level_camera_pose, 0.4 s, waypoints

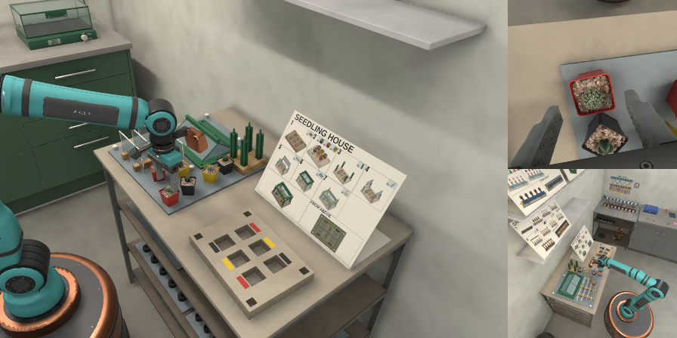R -234 768 957, 0 100 0, -72 0 69, 66. Base. Camera 865, 2 60 80, 100 -4 0
R442692489500600500428500569066 B500500500

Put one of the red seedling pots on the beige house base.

R442704490500600500428500570066
